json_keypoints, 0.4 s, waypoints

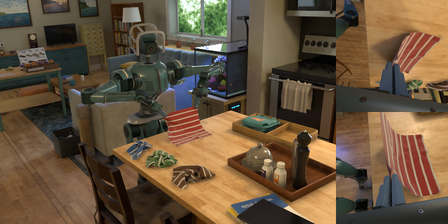R 375 -120 145, 9 70 -71, 99 2 15, 3. L 371 133 143, 14 -50 -85, 99 1 15, 2. Base. Camera 1977 -1176 843, -78 53 -33, 57 82 -5
{"right": {"points": [363.6, -203.5, 230.2, 363.4, -120.0, 143.3, 386.1, -119.5, 146.8]}, "left": {"points": [354.1, 193.8, 245.1, 381.7, 133.6, 144.4, 359.8, 133.2, 141.1]}, "base": [0.0, 0.0, 0.000]}

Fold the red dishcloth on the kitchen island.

{"right": {"points": [369.7, -203.9, 230.7, 366.8, -120.6, 143.4, 391.6, -120.2, 146.6]}, "left": {"points": [360.5, 192.8, 245.6, 385.1, 132.8, 144.1, 365.3, 132.6, 141.4]}, "base": [0.2, -0.1, 0.000]}
